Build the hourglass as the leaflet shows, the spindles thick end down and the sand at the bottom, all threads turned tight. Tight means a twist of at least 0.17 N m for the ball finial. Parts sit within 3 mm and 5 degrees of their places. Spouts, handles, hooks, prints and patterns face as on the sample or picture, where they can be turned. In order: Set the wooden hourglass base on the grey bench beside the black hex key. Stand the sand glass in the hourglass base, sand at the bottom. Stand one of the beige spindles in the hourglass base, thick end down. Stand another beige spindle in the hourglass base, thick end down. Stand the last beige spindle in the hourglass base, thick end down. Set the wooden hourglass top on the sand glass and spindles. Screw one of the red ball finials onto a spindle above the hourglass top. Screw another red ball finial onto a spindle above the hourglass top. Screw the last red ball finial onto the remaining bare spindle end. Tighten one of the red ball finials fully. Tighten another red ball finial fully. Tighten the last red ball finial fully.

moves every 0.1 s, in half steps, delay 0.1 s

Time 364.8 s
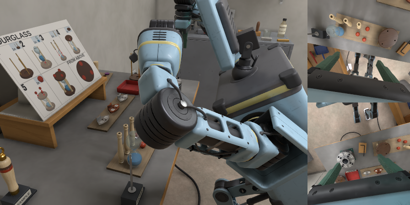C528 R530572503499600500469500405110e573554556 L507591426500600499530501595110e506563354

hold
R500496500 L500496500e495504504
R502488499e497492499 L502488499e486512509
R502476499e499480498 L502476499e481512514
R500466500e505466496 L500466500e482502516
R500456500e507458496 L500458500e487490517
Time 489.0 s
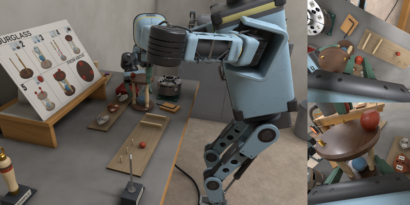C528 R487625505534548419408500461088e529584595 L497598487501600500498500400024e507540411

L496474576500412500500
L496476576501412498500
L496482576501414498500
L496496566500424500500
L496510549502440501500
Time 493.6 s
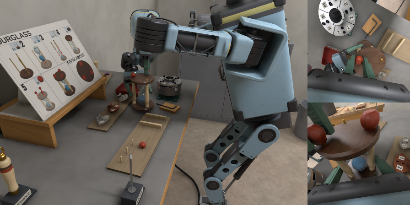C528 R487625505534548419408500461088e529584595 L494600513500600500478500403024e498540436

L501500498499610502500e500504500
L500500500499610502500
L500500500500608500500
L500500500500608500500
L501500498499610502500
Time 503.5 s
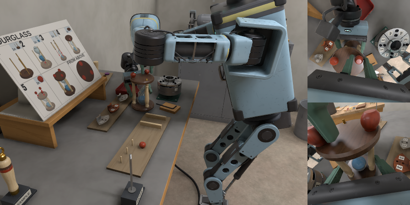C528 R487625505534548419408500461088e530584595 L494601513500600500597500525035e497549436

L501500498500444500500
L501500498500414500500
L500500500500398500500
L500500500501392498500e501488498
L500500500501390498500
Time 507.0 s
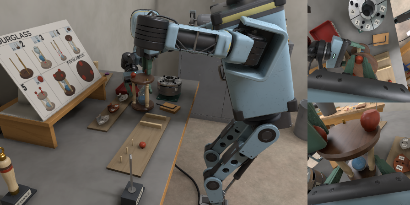C528 R487625505534548419408499461088e530584595 L494601513500600500549500413024e499538437

L501500498500608500500
L501500498497608500500e499506502
L500500500497610500500
L500502500499610502500
L501502498500608500500
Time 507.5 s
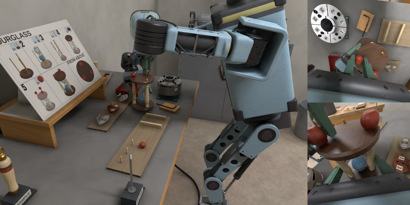C528 R487625505534548419408500461088e530584595 L494600513500600500450500414024e498541436

L501500498500610500500e500504497
L501502498500610500500
L501502498499608502500
L500502497499608502500
L500502497497610500500
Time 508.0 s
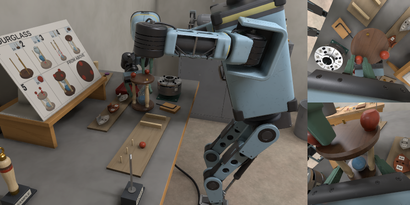C528 R487625505534548419408500461088e530584595 L494601513500600500400500499024e498544436

L500500497497610500500e500504500
L498502499499610502500
L498502499500610500500
L498502499500610500500
L500500497499608502500e500502497
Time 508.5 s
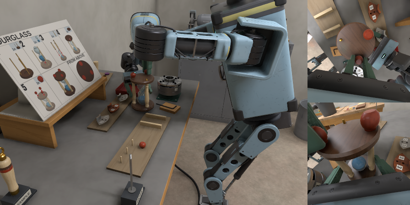C528 R487625505534548419408500461088e530584594 L494601513500600500449500586024e498546436

L500500497499608502500
L498500499499608502500
L498500499499610502500
L498500499499610502500
L500500500499608502500e500500500
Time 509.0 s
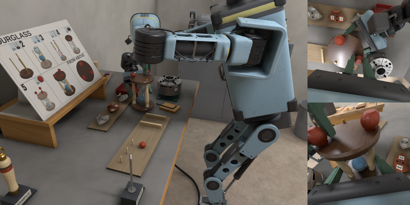C528 R487625505534548419408500461088e530584595 L494601513500600501548500588023e497548436

L500500500499608502500
L500500500499592502500
L500500500499564502500
L500500500499536502500
hold
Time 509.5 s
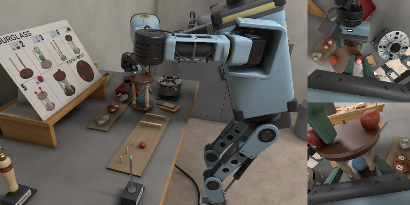C528 R487625505534548419408500461088e530584595 L494601513500600500596500527023e497549436

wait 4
L500500500500500500500
hold
hold
L501500498500484500512
L501500498500462500500
L500500500500430500500e500492500
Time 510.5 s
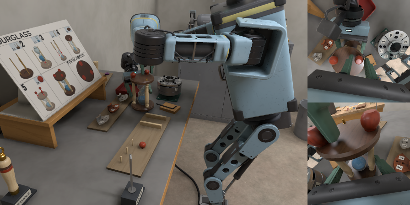C528 R487625505534548419408500461088e530584595 L494601513500600500595500533035e497549436

L500500500500404500500
L500500500501394498500
L500500500501392498500
L500500500500392500500e502490501
L500500500500390500500
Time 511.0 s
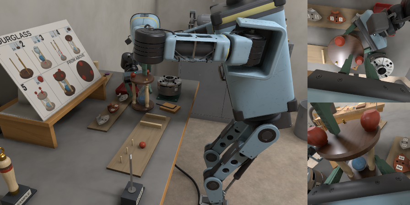C528 R487625505534548419408500461088e529584595 L494601513500600500531500595035e497548436

L500498500501390498500
L500502500501392498500
L500500500500392500500e500490500
L500500500500390500500
L502498501501390498500
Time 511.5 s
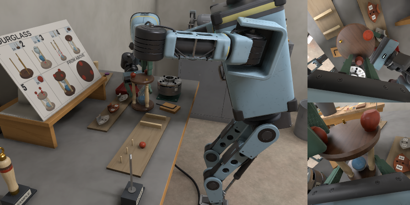C528 R487625505534548419408500461088e530584595 L494601513500600500434500575035e498546436

L500498500501390498500
L500500500500392500500e501490498
L500500500500392500500
L500500500500390500500
L500500500500390500500e502486501
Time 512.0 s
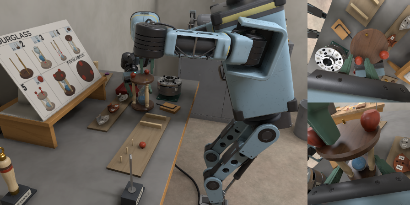C528 R487625505534548419408500461088e530584595 L494601513500600500402500482035e498544436

L500500500500390500500
L500500500501392498500
L503500500501392498500
L501500498500390500500
L500500500500390500500e502486501
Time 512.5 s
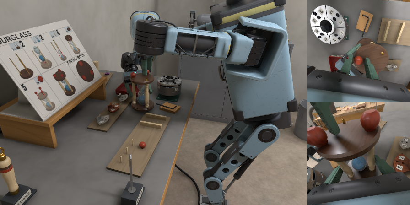C528 R487625505534548419408500461088e530584595 L494601513500600500466500406035e498542436

L500500500500392500500
L500498500500390500500
L500500500501390498500
L500500500501390498500e503486502
L500500500500396500500
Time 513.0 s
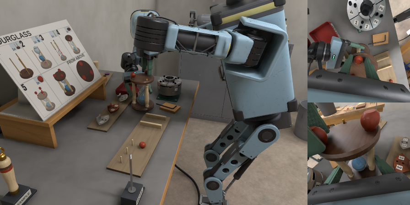C528 R487625505534548419408500461088e529584595 L494601513500600500564500423035e498539436

L502500501500420500500
L500502500500452500479
L500498500500492500500
L500500500500530500500
L500500500500568500500
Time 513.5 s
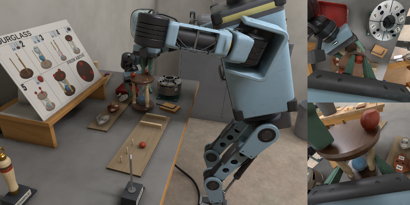C528 R487625505534548419408500461088e530584595 L494601513500600500591500458023e499537437

L501500498500596500500
L501500498500606500500e498508499
L501500498499608502500
L500502500499610502500
L500502500500610500500
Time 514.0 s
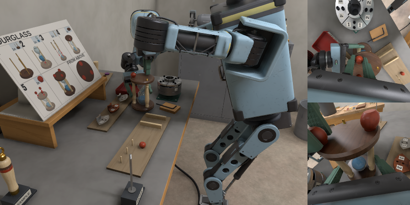C528 R487625505534548419408500461088e530584595 L494601513500600500522500402023e498540436

L501502498500610500500
L501502498499610502500e500504500
L501502498499608502500
L501502498497608500500
L501502498498610499500
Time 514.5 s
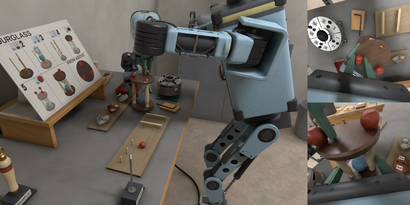C528 R487625505534548419408500461088e530583595 L494601513500600500427500432023e498542436

L500502497500610500500
L500502497500608500500e500504497
L500502497499608502500
L501502498499610502500
L500502497499610502500
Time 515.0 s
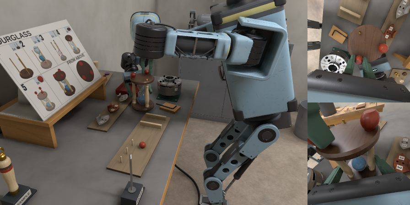C528 R487625505534548419408500461088e530584595 L494601513500600500404500528023e498544436

L500502497499608502500
L498502499497608500500e500502500
L498502499497610500500
L500500497499610502500
L500500497500610500500
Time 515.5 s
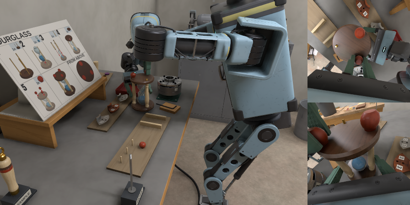C528 R487625505534548419408500461088e530583594 L494601513500600500476500597023e498546436

L498500499499610502500
L498500499499610502500e499500502
L500500500499608502500
L500500500499608502500
L500500500499604502500
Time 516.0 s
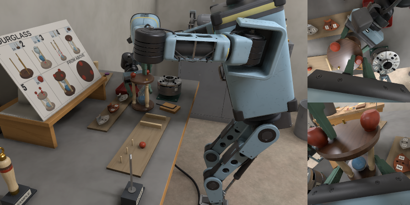C528 R487625505534548419408500461088e529584595 L494601513500600500571500570023e497548436

L498500499499580502500
L500500500499552502500
L501500498500526500500
hold
hold
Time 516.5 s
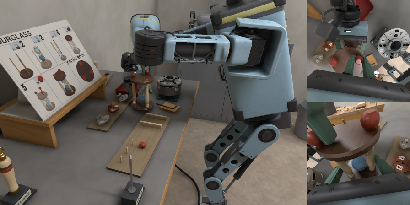C528 R487625505534548419408500461088e529584595 L494601513500600501597500523023e497550436

L500500500
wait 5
L500500500500496500512
L500500500498474499500
L500500500498448499500e500490503
L500500500500420500500
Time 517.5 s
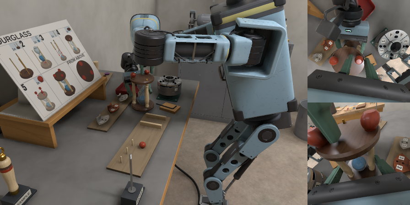C528 R487625505534548419408500461088e529584595 L494601513500600500595500532035e497550436

L500500500500402500500
L500502500501392498500
L500500500501392498500
L500500500500390500500e501490498
L500500500500390500500
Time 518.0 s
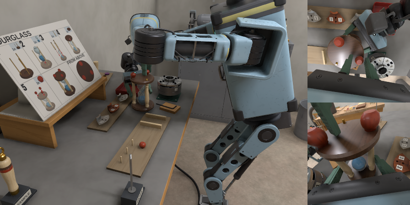C528 R487625505534548419408500461088e530584595 L494601513500600500534500594035e497548436

L502500501500392500500
L500500500500392500500
L500500500500390500500e501490498
L500500500501392498500
L500498500501392498500
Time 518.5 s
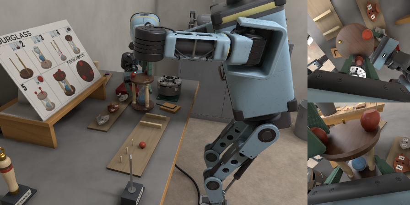C528 R487625505534548419408500461088e530584595 L494601513500600499436500577035e498546436

L500500500500390500500
L500500500500390500500e501488498
L502500501500392500500
L501500498500392500500
L500500500500390500500
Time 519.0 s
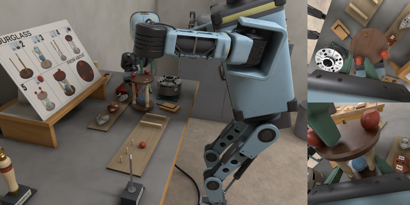C528 R487625505534548419408500461088e530584595 L494601513500600500401500484035e498544436

L500500500500390500500e501488498
L500500500500392500500
L500500500502392501500
L500500500501394498500
L500500500501412498500e502490501
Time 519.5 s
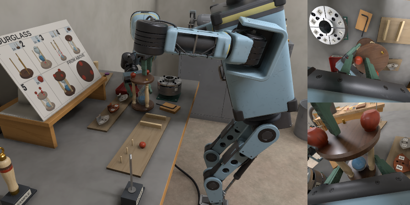C528 R487625505534548419408500461088e529584595 L494601513500600500463500407035e498542436

L500500500500438500475
L502498501500486500500
L500500500500536500500
L501500498500576500500
L501500498499598502500
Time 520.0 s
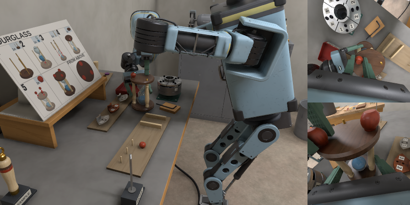C528 R487625505534548419408500461088e530584595 L494601513500600500496500400024e498541436

L501502498499608502500
L500502500500608500500e500504500
L498500499500608500500
L501500498499610502500
L501502498499610502500
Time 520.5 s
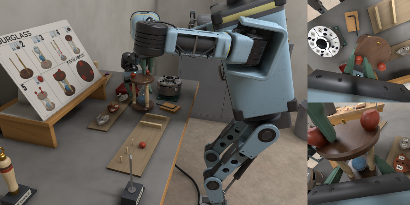C528 R487625505534548419408500461088e530584595 L494601513500600500414500449024e498543436

L500502500499610502500
L498502499499608502500
L500500497499608502500e500502500
L500500497499608502500
L500500500499606502500
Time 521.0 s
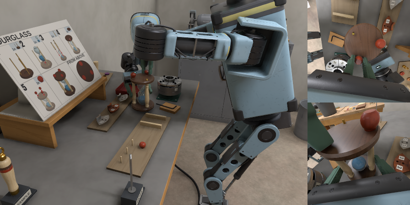C528 R487625505534548419408500461088e530584594 L494601513500600500412500548024e498546436

L500500500498586499500
L500500500498562499500
L501500498500534500500
hold
hold
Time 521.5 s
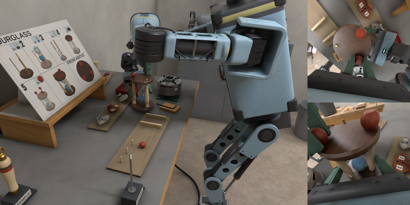C528 R487625505534548419408500461088e530584595 L494601513500600500463500593024e498547436

hold
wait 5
L498500499500520500500
L498500499500546500500
L500500500499574502500e500498500
L500500500499596502500
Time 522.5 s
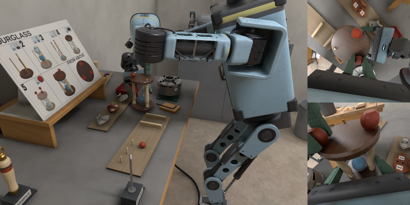C528 R487625505534548419408500461088e530584594 L494601513500600500480500598024e498548436

L501500498499606502500
L501500498500606500500
L500500500500586500500
L500500500499558502500
L500500500499530502500
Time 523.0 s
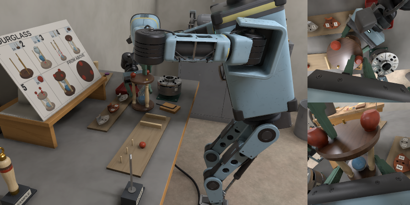C528 R487625505534548419408500461088e530584595 L494601513500600501564499577024e497549436

hold
hold
hold
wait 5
L498500499500484500512e500492500
L498500499500460500500
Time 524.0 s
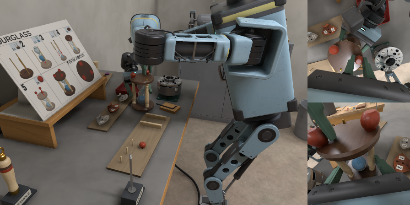C528 R487625505534548419408500461088e530584594 L494601513500600500573500568023e497549436

L500500500501430498500
L502500501501404498500
L500500500500394500500
L500500500500392500500e500490503
L500500500501390498500
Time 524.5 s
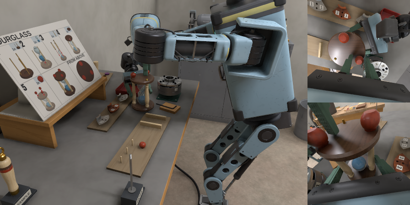C528 R487625505534548419408500461088e530584595 L494601513500600500512500599035e497548436

L500500500501390498500
L500500500501392498500e500494503
L500500500500390500500
L500500500500390500500
L500500500501396498500e502490501
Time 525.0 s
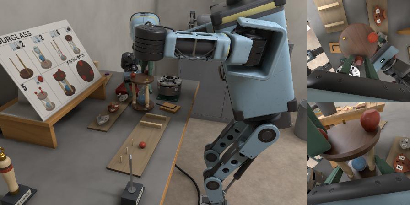C528 R487625505534548419408500461088e529584595 L494601513500600500420500561035e498546436

L500500500501420498500
L500500500500450500475
L500500500500494500500
L500500500500536500500
L500500500499572502500
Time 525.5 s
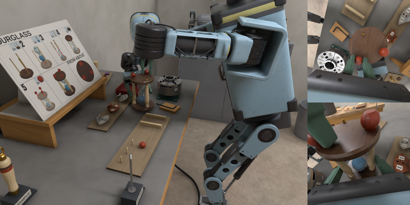C528 R487625505534548419408500461088e530584595 L494601513500600500400500507024e498545436

L500500500499598502500
L500500500500608500500
L500500500500606500500e500502500
L500500500500586500500
L502500501500560500500
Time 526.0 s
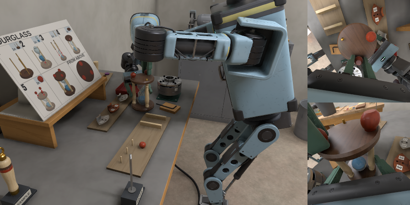C528 R487625505534548419408500461088e530584595 L494601513500600500440500580024e498546436

L502500501500530500500
L500500500500510500500
hold
hold
hold
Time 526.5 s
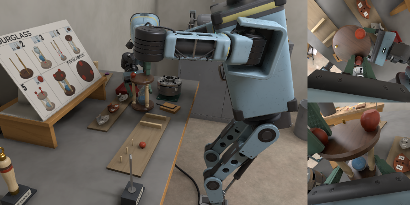C528 R487625505534548419408500461088e530584595 L494601513500600500464500593023e498547436

hold
hold
hold
L501500498500500500511
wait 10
L502476501
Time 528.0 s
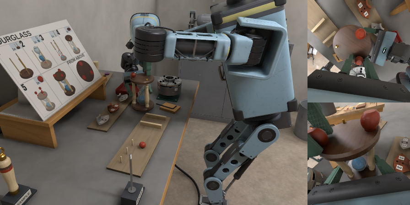C528 R487625505534548419408500461088e530584595 L494601513500600500464500593034e498547436

L501454498
L499456484
L498472466
L499494437
L498512414
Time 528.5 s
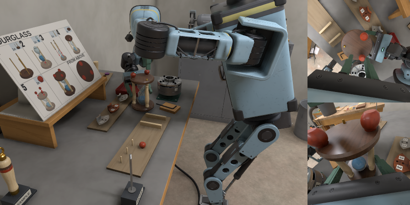C528 R487625505534548419408500461088e530584595 L494593508500600500464500593034e499543433

L497524403e532512409
L498530402
L498532402
L498534402
L498534402497498500500
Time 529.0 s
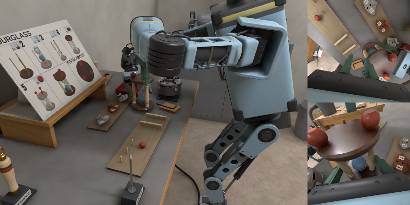C528 R487625505534548419408500461088e530584595 L493600481500600501464499593034e508547408

L498534402
L498534402
L498532402
L498532402
L498532402
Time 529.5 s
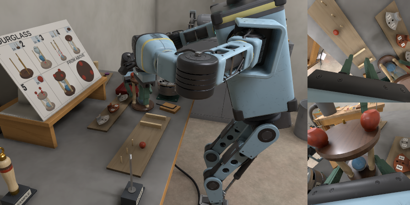C528 R487625505534548419408500461088e530584595 L492609454500600500463500593034e526553387

L496536400
L498538404500498500500
L499544417
L499552434
L498548462
